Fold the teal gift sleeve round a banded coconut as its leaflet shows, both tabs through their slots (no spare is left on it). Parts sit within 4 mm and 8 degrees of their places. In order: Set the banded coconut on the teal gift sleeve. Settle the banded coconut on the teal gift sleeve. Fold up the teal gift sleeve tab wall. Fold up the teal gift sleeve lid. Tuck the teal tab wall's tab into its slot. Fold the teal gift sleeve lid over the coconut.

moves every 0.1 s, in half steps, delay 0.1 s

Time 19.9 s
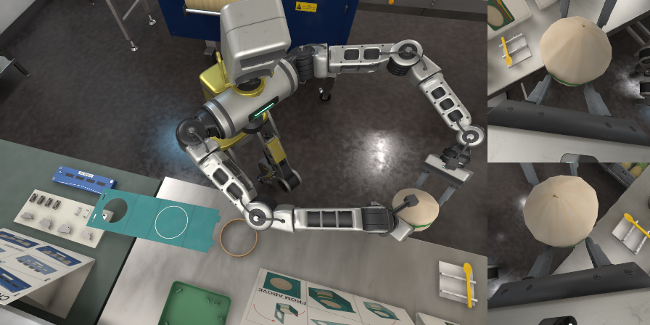C562 R601712302563576517556472422062e497686304 L624710318464575444443530576062e608653410

B494500483
B493500483
B494500483
B494500484
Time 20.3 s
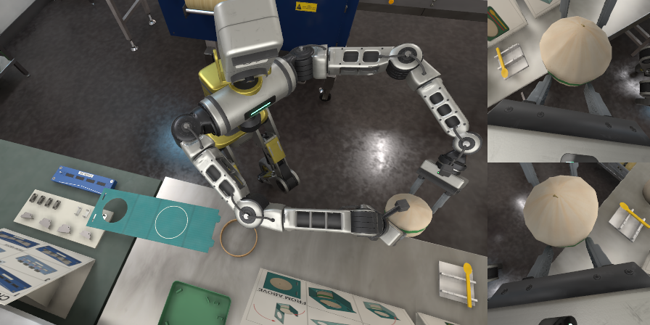C562 R595712298564576514552472419062e491686306 L618710313461575446447530579062e607653406

B494500484
B494500485
B495500487
B496500489
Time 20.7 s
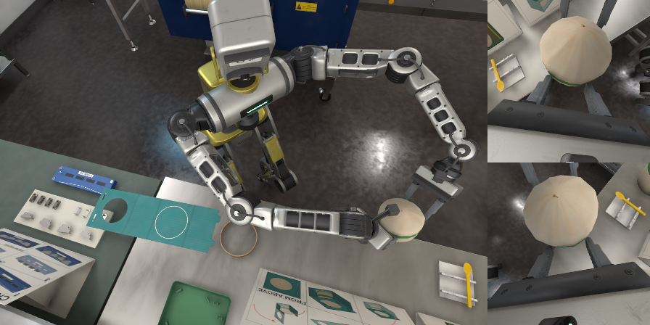C562 R588712295564576511548471417062e485686308 L612710309459575448450530582062e606653402

B497500490
B497500493
B498500496
B499500498
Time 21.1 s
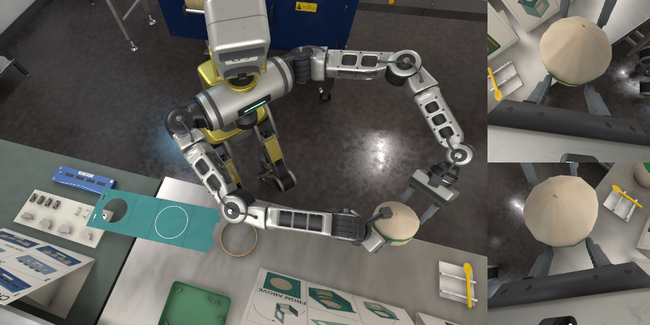C562 R584712293565576509545472416062e481686309 L608710306457575449453530583062e605653399

B500500498
B499500496
B498500494
B496500491
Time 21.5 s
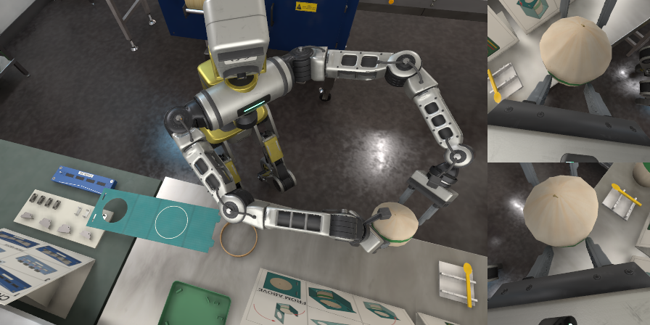C562 R583712293565576509545472415062e480686309 L607710306457575449453530583062e605653399

B495500489
B495500487
B495501485
B494501484
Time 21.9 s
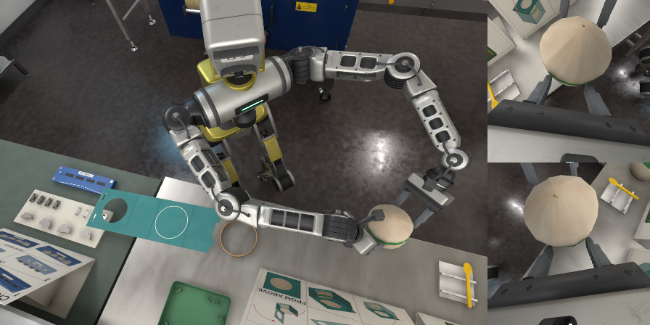C562 R578712291565576507542471414062e476686311 L603710303455575451456530585062e603653397

B494500483
B494500483
B494500483
B494500484
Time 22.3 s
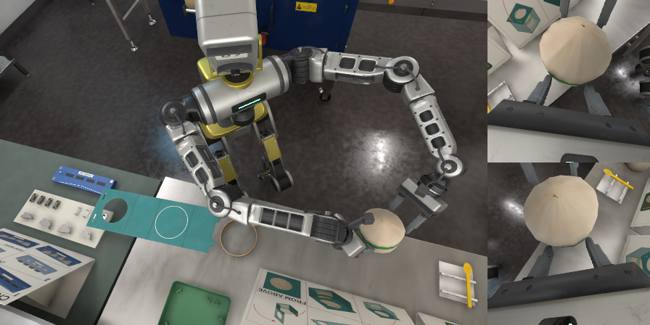C562 R571712289565576503538472412062e470686313 L597710300453575453460530587062e602653393

B494500485
B495500487
B495500488
B496500491
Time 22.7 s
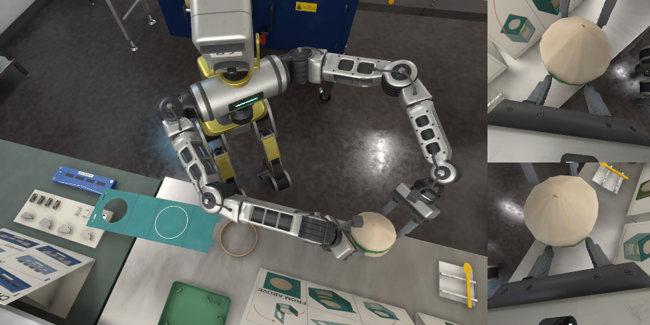C562 R565712287565576500534472410062e465686316 L591710297451575455464530588062e600653389

B497500493
B499500496
hold
B500500498
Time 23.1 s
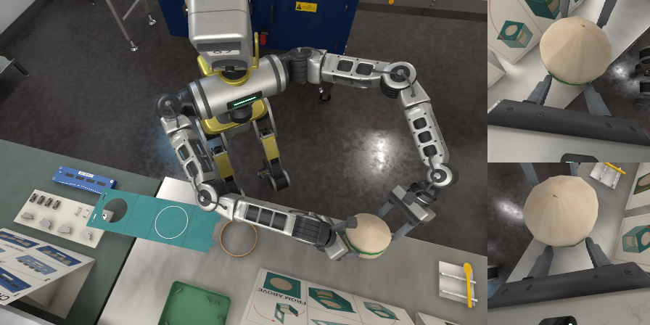C562 R562712286565576499532472410062e462686318 L588710296450575456466530589062e599653388

B498500496
B497500493
B496500491
B496500488
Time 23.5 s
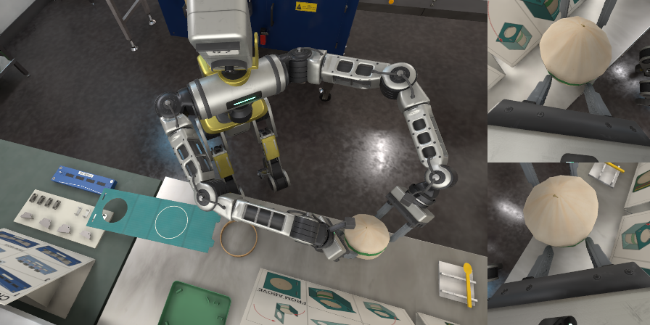C562 R560712286565576498531472409062e461686318 L586710295450575457467530590062e598653387

B495500486
B494500485
B494500484
B494500483
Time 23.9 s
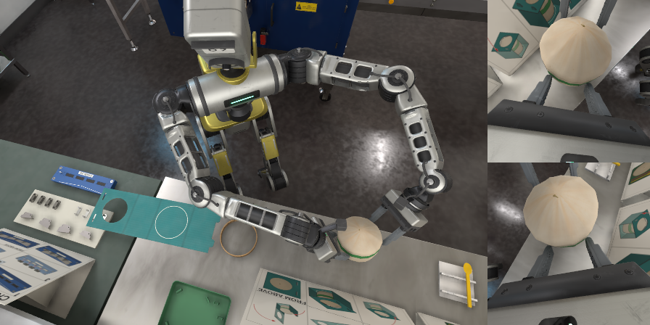C562 R554712285565576496527472408062e456686321 L581710293448575459471530591062e596653384

B494500483
B494500484
B494500484
B494500485
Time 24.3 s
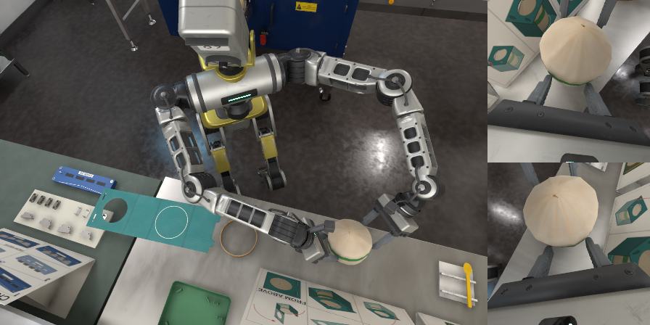C562 R547712284565576492522472407062e451686325 L574710290446575461475530592062e594653381

B495500487
B496500489
B497500491
B498500494
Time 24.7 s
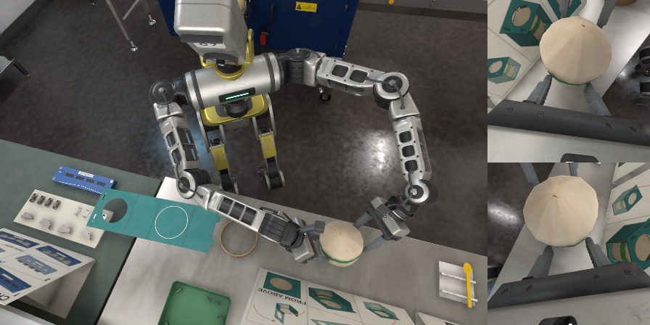C562 R541712283564576490519472406062e447686328 L568710288444575463479530593062e592653378

B499500497
B499500498
B499500497
B498500494
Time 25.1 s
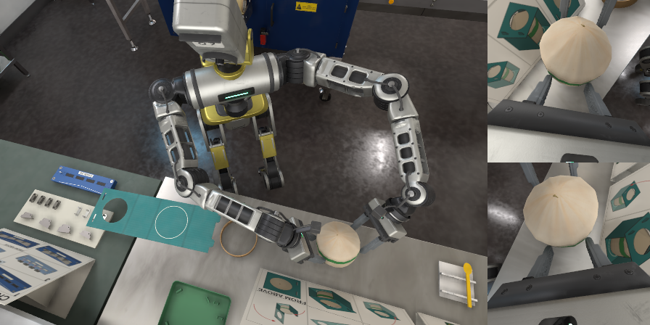C562 R539712283564576489517472406062e445686329 L566710288444575464480530593062e591653377

B496500490
B495500487
B494500485
B494500485
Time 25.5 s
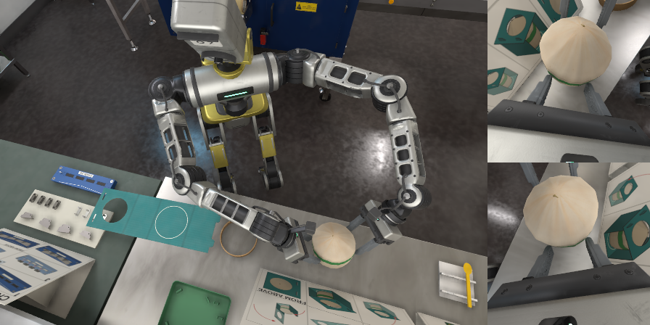C562 R535712283564576487515472405062e443686331 L562710287443575466483530594062e589653376

B494500484
B495501485
B495501487
B496500489
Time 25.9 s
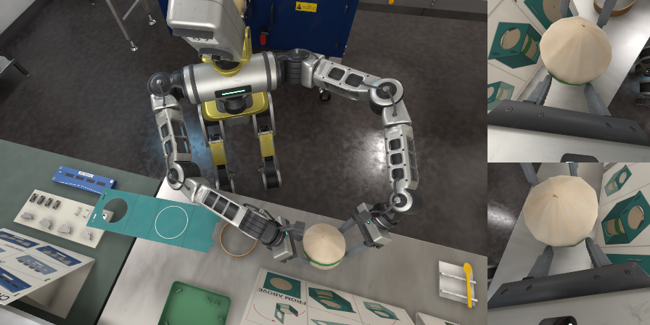C562 R528712282563576484511472405062e438686335 L555710285441575468487530595062e587653373

B497499492
B498500496
hold
hold
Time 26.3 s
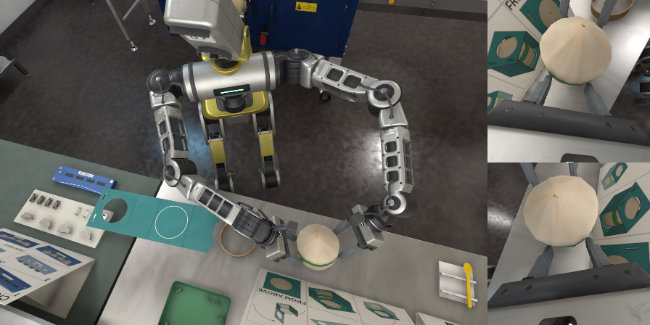C562 R524712282563576483508472404062e436686337 L552710285441575470489530595062e585653372

hold
hold
hold
R504484515498500491500 L451494509501510504500
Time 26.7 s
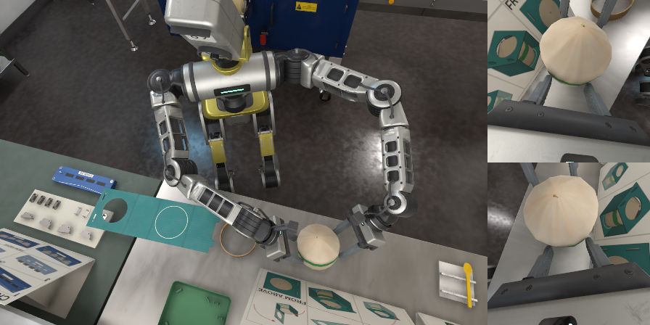C562 R524712283563576483508472405062e436686337 L552710285441575470489530595062e585653372

R481482521 L426492513
R458482524498502491500 L401490518501512504500
R445480527500502490500 L391490521501512504500
R439482529501502492500 L384490522501514504500
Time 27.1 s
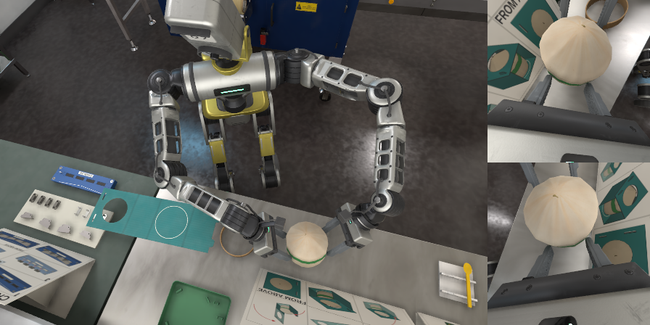C562 R514711285562576481506471405062e427690337 L542710287440575471492530595062e585651372

R437482530499504493500 L382490523501514504500e475480482
R437482530498504491500 L384490525499514506500e472480479
R437482530500502490500 L382490526501512507500
R439484529501502492500e435518524 L382490526502512506500
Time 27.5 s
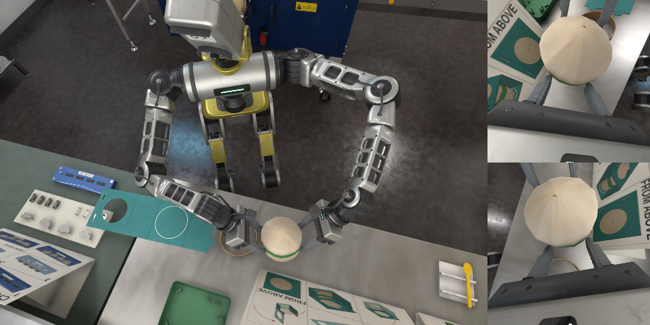C562 R496710290562576478502471404062e408694340 L523709290439575474496530595063e582647369

R439486529499502493500e437518527 L382492526501512504500
R439488529498502491500 L382492526501512504500
R437488527498502491500 L382492526499514506500
R437490527498502491500 L383492527499514506500
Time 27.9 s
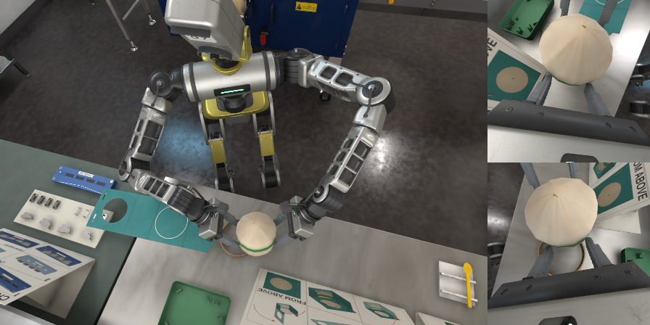C562 R477709295561576476498471404062e392697346 L505709294438575477499529596063e575643365

R439490529499502493500 L382492529501512504500
R437490527499502493500 L382492529501512504500e439486469
R439492526 L382492529501512507500e436490469
R439492526498500491500 L383494530501512507500
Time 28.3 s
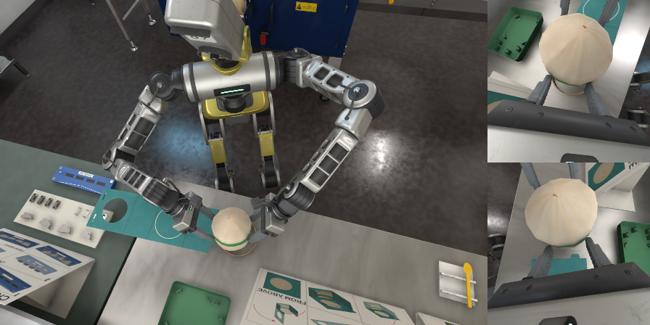C562 R459708299560576473494471404062e377696355 L486708297438575479503529596063e565640360

R439492526498502491500 L383494530499512506500
R439492526499502493500 L382492529499512506500
R438494525499502493500 L382494529501512504500
R439498526499502493500 L383498530502512506500
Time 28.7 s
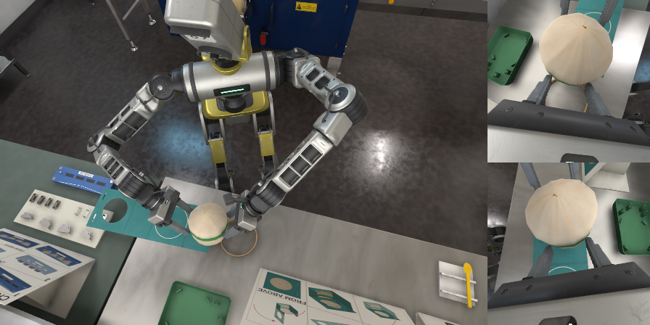C562 R440708304559576471490471405062e363691368 L468709301437575481507529595063e553637355

R439502526 L383500530501512507500
R440506525497500493500 L384504532501512507500
R440512525497502493500 L384508532499512506500
R440514525 L383510533499512506500
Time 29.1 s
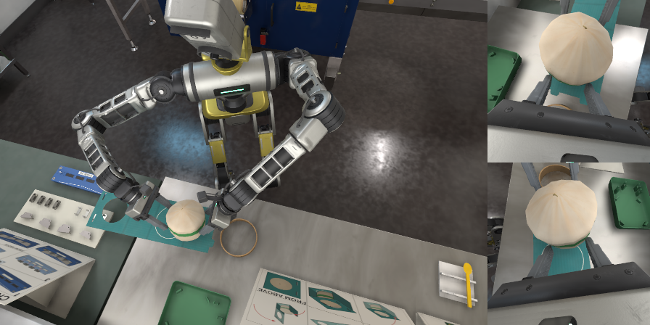C562 R422710308558575468486471405062e352681384 L449711304436575485511529595063e539638352

R445514524499500493500 L387510532501512507500e418528491
R457512520 L400508529
R474508516498498494500 L416506527499510508500
R498502510498498494500 L441500522
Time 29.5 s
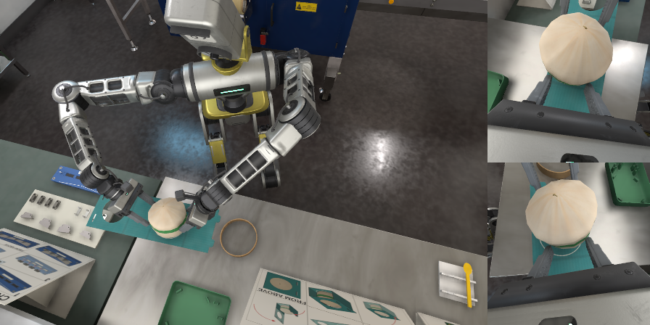C562 R406714312557575467483471406062e347658395 L433714307436576487514529595063e524642350

R517496505
L470492517
hold
hold
R529506505 L472500520
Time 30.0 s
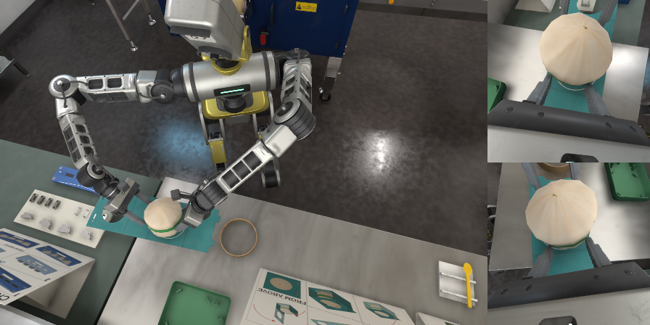C562 R404715313557575466483470406062e348653397 L431715308435575487515529594063e521643350

R531518506 L474506521
R532524508 L475514520
R532526508502494493507 L475520520
R529526507 L472524520503506503507
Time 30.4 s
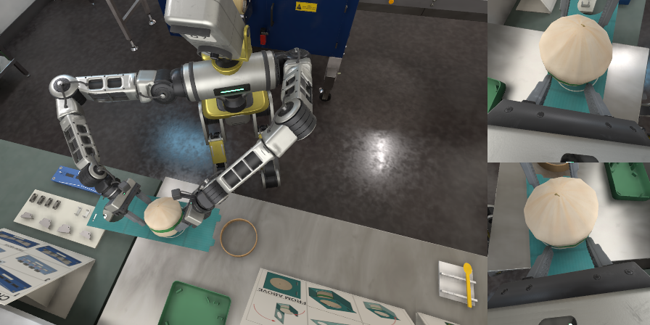C562 R404717313557574464482469407064e348653396 L431716308435574486514530594063e522643350

R527516504 L471516515
R520504502 L480508511
R512498498 L489506506
R503496497 L498504501
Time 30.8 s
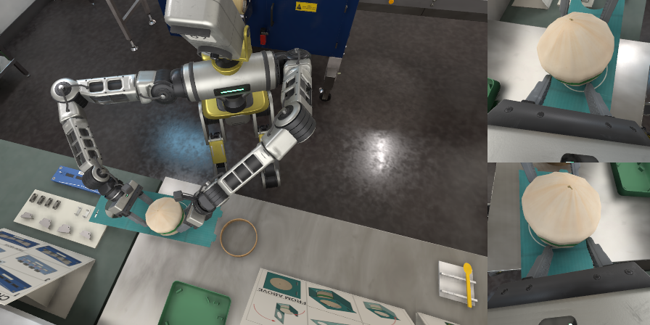C562 R404720313557575466483470406064e347656396 L431719308435575487515529594064e522646350

R496496498 L506500498
R487494500 L515498496
R481492502 L522498492
R477486503 L522492495
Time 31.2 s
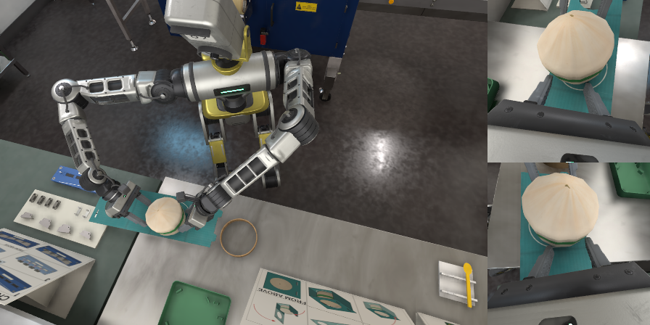C562 R402720313560573467484471406060e347656396 L433719308433574489516529594060e525648349

R478484505 L522486495
R487488503 L513488497
hold
L500500500
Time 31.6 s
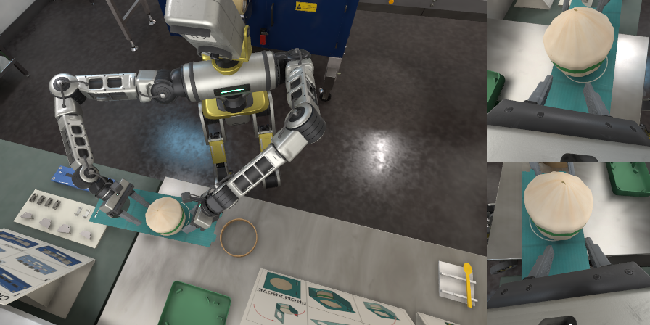C562 R399717314560573467484471406060e348652398 L437717307433574489516529594060e528646349

hold
R500498500 L502496499
R497482503507500497500 L503480500508502501500
R493460503517500492500 L507460502520502502500
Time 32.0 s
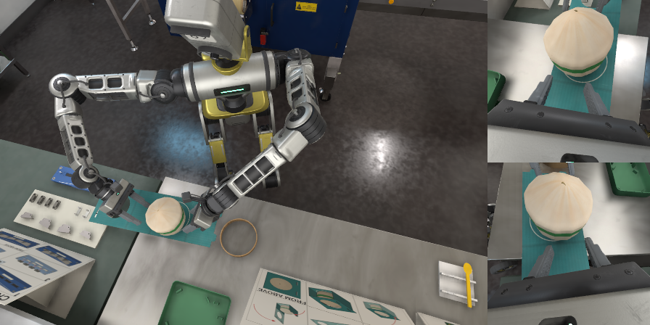C562 R398717314560573468484472405060e348652397 L437717307433574489516529594060e528646349

R490438503526500487500 L513440500529500505500
R488428504531498485500 L514428499535500505500
R488434504530498486500 L513432500531502503500e500492503
R491450505522498490500 L508448501524502501500
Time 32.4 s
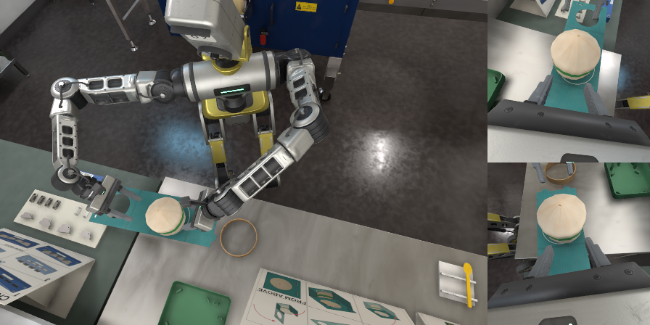C562 R396703315567572482483492402060e347655396 L440703307431572506516508598060e531646349

R495474504512500493500 L504472502514502502500
L501492502
L500500500
hold
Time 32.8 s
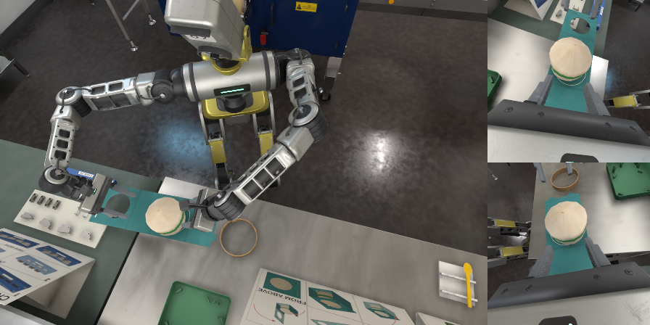C562 R395698315570571488483500402060e347663393 L441698307430571512517500598060e530645349

hold
R508528501 L497528503
R516558500 L492558506
R522582498 L482584507
R526588497 L477590506
